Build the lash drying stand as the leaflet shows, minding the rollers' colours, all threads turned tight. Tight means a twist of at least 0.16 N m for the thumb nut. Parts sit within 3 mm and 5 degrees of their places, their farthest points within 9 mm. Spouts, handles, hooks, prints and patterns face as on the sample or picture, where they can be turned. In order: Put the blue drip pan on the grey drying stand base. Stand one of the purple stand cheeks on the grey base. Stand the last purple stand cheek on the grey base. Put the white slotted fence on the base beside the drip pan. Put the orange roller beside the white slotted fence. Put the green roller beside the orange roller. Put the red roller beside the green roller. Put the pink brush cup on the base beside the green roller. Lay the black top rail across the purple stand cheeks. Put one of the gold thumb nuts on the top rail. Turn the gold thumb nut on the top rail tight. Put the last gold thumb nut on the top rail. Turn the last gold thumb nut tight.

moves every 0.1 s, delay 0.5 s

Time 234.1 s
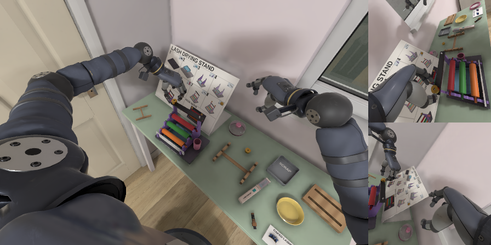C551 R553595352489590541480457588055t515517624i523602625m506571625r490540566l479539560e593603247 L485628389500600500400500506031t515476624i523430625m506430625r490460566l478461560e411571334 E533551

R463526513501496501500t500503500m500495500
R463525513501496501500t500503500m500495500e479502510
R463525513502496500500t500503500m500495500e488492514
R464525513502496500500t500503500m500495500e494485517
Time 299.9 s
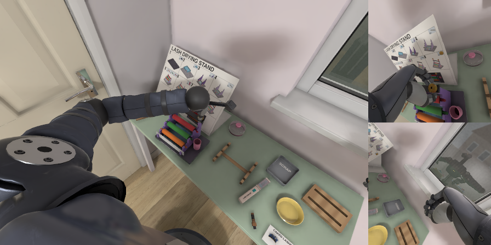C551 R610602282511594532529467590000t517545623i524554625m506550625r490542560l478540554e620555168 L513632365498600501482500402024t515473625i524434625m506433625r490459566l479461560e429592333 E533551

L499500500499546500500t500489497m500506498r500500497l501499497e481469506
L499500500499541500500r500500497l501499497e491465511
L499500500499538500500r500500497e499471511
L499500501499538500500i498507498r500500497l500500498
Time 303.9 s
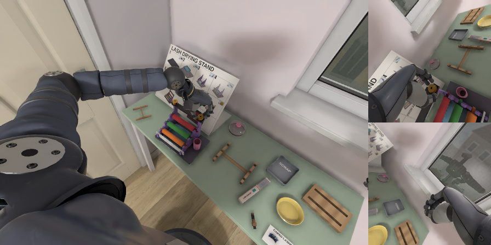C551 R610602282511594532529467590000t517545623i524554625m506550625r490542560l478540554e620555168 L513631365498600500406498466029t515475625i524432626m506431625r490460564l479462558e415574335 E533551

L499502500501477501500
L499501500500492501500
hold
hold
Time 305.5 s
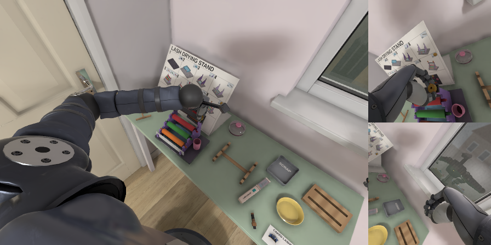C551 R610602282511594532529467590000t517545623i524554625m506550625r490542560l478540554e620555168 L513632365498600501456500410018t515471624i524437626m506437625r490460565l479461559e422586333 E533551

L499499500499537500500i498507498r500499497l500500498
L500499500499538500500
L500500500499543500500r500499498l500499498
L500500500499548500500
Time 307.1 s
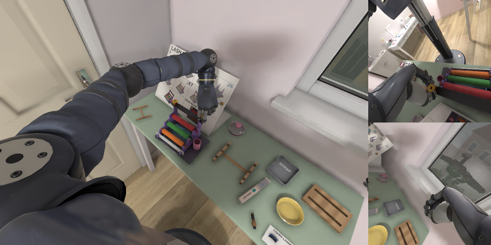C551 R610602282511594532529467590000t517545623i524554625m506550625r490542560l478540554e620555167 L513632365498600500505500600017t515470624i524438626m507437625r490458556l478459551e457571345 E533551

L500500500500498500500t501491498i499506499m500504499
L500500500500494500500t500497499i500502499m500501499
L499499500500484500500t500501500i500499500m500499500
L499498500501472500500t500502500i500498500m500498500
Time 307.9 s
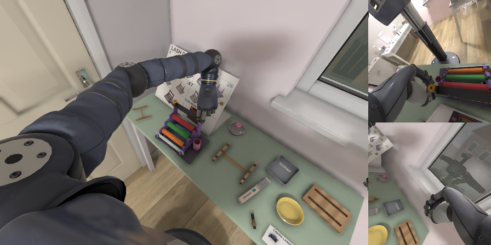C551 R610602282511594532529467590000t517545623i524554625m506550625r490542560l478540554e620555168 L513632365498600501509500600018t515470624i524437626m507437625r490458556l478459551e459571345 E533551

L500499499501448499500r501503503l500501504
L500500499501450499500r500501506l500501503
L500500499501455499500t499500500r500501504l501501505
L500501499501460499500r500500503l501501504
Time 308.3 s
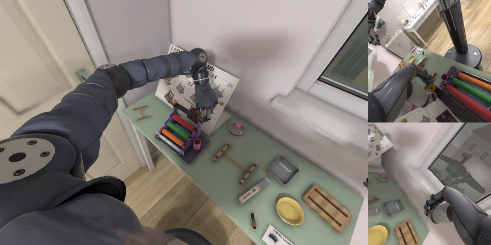C551 R610602282511594532528467590000t517545623i524554625m506550625r490542560l478540554e620555167 L513632366497600501454498589025t515474624i524434626m507433625r490458556l478459551e443573344 E533551

L500500499501462499500r500500502l501501504
L500500498501462499500r500500502e490506493
L501500499500462499500r500500502e495520491
L501501500500460500500r500500502e503534489
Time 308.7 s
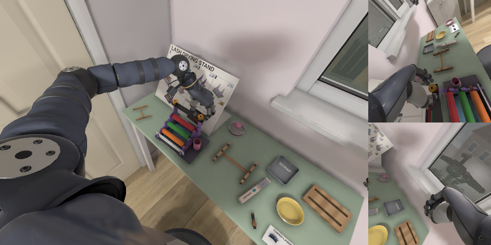C551 R610602282511594532528467590000t517545623i524554625m506550625r490542560l478540554e620555168 L513631365497600501404497529029t516475624i524431626m507432625r490460560l478460554e423571340 E533551

L501500501501454500500r500500502e513542489
L500500501502449500500
L500502501502451500500
L501503501501460500500
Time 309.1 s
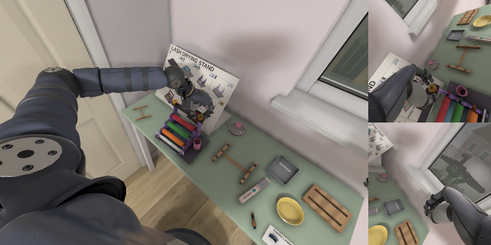C551 R610602282511594532529467590000t517545623i524554625m506550625r490542560l478540554e620555168 L513631365498600501404498471029t515475624i524431626m507432625r490460563l479461559e415571336 E533551

L500503500500477501500
hold
hold
hold
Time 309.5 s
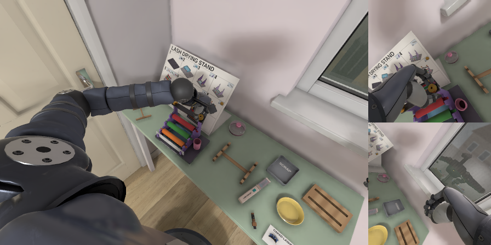C551 R610602282511594532528467590000t517545623i524554625m506550625r490542560l478540554e620555168 L513631365498600500436499423029t515475624i524431626m507432625r490460566l479461559e420586332 E533551

Lt500495500i500507500m500505500
L501500500500501500500t500489500
L501500500500503500500t500493500i499507500m500505500
L500500500500506500500t500501500i499502499
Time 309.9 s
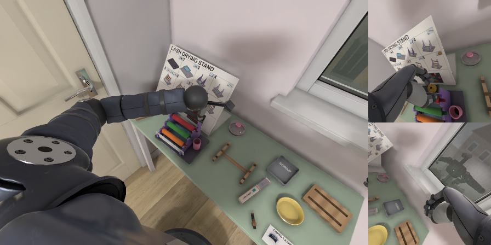C551 R610602282511594532529467590000t517545623i524554625m506550625r490542560l478540554e620555168 L513632365498600500479500402029t515475624i524431626m507432625r490460566l479461559e428592332 E533551

L499500500500518500500t501497499i499504499m500503499
L499500500499532500500t501491497i499506498m499504498r500499498l500499498
L499500499499543500500t501487496i499507498m499504498r500500497l501500497
L499500499499549500500r500500497l501500497e476471503
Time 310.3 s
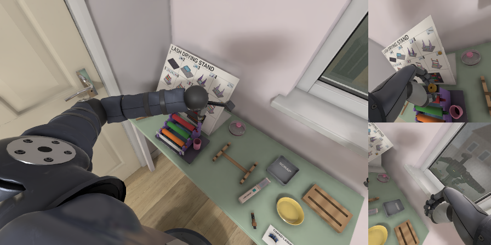C551 R610602282511594532529467590000t517545623i524554625m506550625r490542560l478540554e620555168 L513632365498600500478500402021t515471624i524435626m507435625r490460566l479461559e428592332 E533551

L500500499499547500500i499508498m500504499r500500497l501499498e484463509
L499499500499542500500r500500497l500500498e493465511
L499499501499539500500t500490498r500500497l500500498e501477509
L499500501499538500500
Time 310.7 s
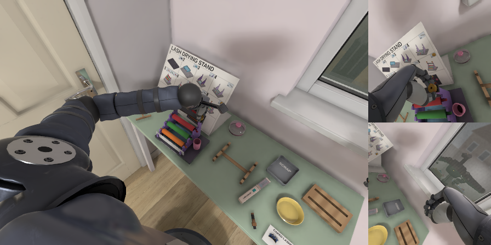C551 R610602282511594532529467590000t517545623i524554625m506550625r490542560l478540554e620555167 L513632365498600500452499412019t515471624i524437626m506437625r490460566l479461559e422588332 E533551

L500499500498538499500t500490497m500505498r500499497l500499498
L500499500498541499500
L500500500499546500500
L500500500500550500500t500489497r500499498l500499498
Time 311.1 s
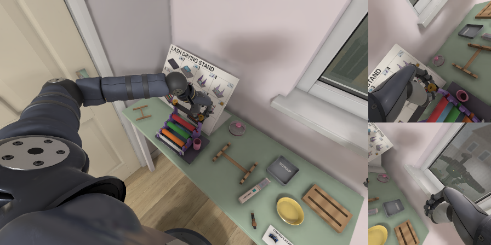C551 R610602282511594532529467590000t517545623i524554625m506550625r490542560l478540554e620555167 L513633365497600501407497462017t515469624i524437626m506437625r490460562l479460555e416575335 E533551

L501500500499553500500
L501499500499554501500e553497512
L500499500500554501500m500504499r499499499l500499499
L500499500500552501500
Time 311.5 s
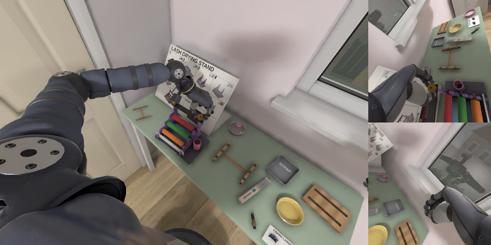C551 R610602282511594532529467590000t517545623i524554625m506550625r490542560l478540554e620555168 L513633365498600500402498520017t515470624i524437626m506437625r490459558l479460553e421574338 E533551

L500499499499547501500
L500499500500537501500
L499500500500519501500
L499499500
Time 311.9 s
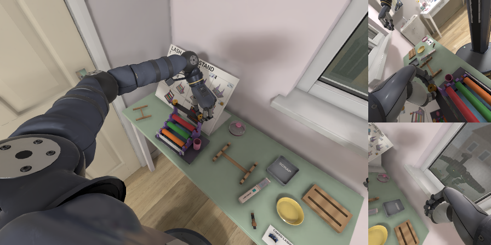C551 R610602282511594532529467590000t517545623i524554625m506550625r490542560l478540554e620555167 L513633365498600500445499584017t514470624i524438626m506438625r490459557l478459551e441575343 E533551

hold
L499500500501500500500
L500500500
hold
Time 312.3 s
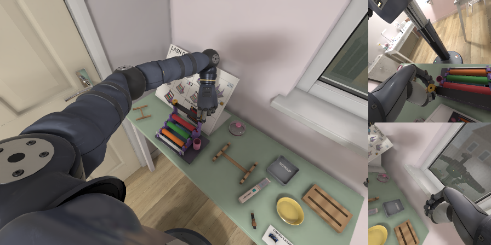C551 R610602282511594532529467590000t517545623i524554625m506550625r490542560l478540554e620555167 L513632365499600500511500599017t514470624i524438626m506437625r490458556l478458551e459573344 E533551

hold
L500500500500498500500t500493498i499504499m500502499
L500500500500494500500t500499500i500501500m500501500e496497501
L499499500500484500500t500501500i500499500m500499500
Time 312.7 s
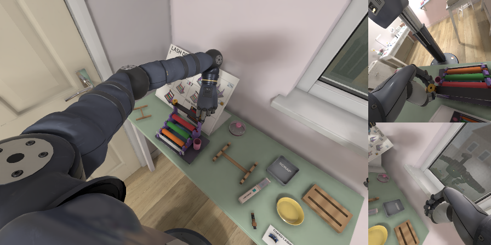C551 R610602282511594532528467590000t517545623i524554625m506550625r490542560l478540554e620555167 L513632365498600500515500599017t514470624i524438626m506437625r490458556l478458551e460573344 E533551

L499498500501473500500t500502500i500497500m500498500
L499498500501462500500t501503500i500496500m500496500
L499497500501455499500t501504500i500494500m500495500r500501502l500501501
L499498500501452499500i500496500r500503503l501503503e451502495
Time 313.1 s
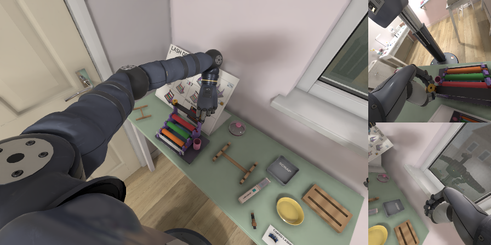C551 R610602282511594532529467590000t517545623i524554625m506550625r490542560l478540554e620555167 L513633365498600501514500599017t514470624i524437626m506437625r490458556l478458551e460573344 E533551

L499499499501451499500t501501500r500501506l501502505
L499500499501451499500l500501503
L500500499501452499500r500500503l500499504
L500499500501455499500i500501499r500500502l501501504
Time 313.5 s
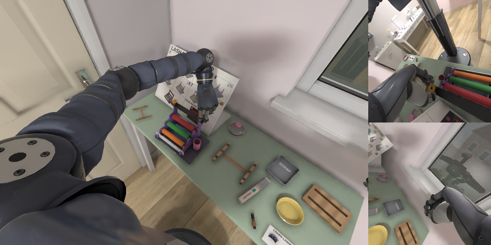C551 R610602282511594532529467590000t517545623i524554625m506550625r490542560l478540554e620555168 L513632365497600501476498597023t514473624i524435626m506435625r490458556l478458551e450574344 E533551

L500500500501457499500r500500502l501501504e471490491
L500500499501459499500r500500502
L501500498501460499500r500500502e484504491
L501501498500460499500r500500502e492521489
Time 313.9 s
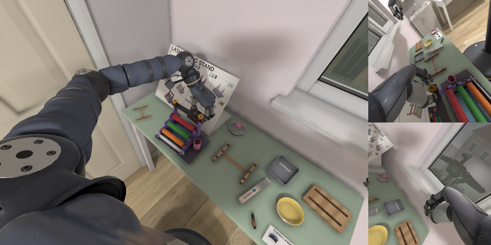C551 R610602282511594532528467590000t517545623i524554625m506550625r490542560l478540554e620555168 L513632365497600501417497555029t515475624i524431626m506431626r490460561l478460555e430575341 E533551

L501500500500458500500e499535486
L500500501501454500500
L499500501501452500500
L500500501502452500500
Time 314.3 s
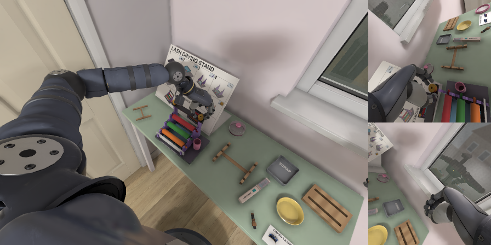C551 R610602282511594532528467590000t517545623i524554625m506550625r490542560l478540554e620555168 L513632365497600501400498493029t515475624i524432625m506431626r490460564l479461559e417572337 E533551

L501502500501454501500
L501504500501460501500
L500503500501477501500
hold
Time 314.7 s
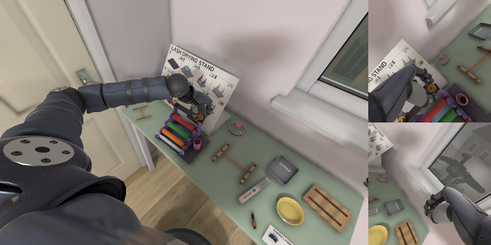C551 R610602282511594532528467590000t517545623i524554625m506550625r490542560l478540554e620555168 L513632365498600500424498435029t515475624i524432625m506431626r490460566l479461560e417583332 E533551

hold
hold
hold
hold
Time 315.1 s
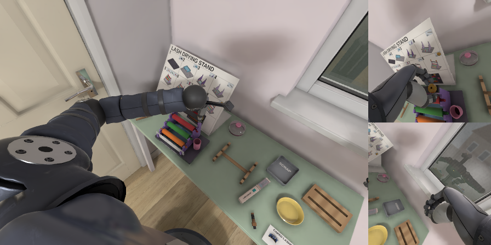C551 R610602282511594532529467590000t517545623i524554625m506550625r490542560l478540554e620555168 L513632365499600501481501402029t515475624i524432625m506431626r490460566l479461560e429593332 E533551

hold
L500501500
hold
hold
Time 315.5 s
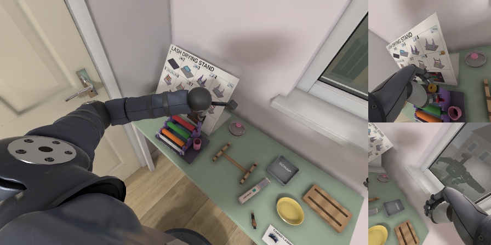C551 R610602282511594532528466590000t517545623i524554625m506550625r490542560l478540554e620555168 L513632365498600501487501401029t515475624i524432625m506431626r490460566l479461560e431594332 E533551

Lt500499500m500501500
Lt500491500i500508500m500510500
Lt500497499i499500500m500502499
L500500500500502500500t500493498i499503499m500503498r500500499l500500499
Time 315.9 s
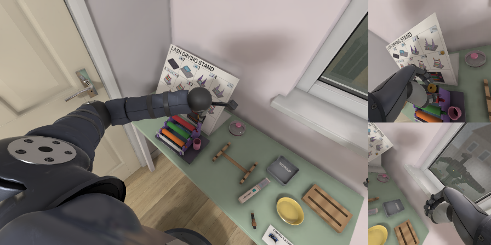C551 R610602282511594532529467590000t517545623i524554625m506550625r490542560l478540554e620555168 L513633365498600501487501401029t515475624i524432625m506431626r490460566l479461560e431594332 E533551

L500500500499507500500t501490497i499504499m500504498r500500497l501500497
L500499500499518500500
L499499500499531500500m500505499r500500497
L499500500499543500500t500491498r500500497l501500497
L499500500499550500500i499505499
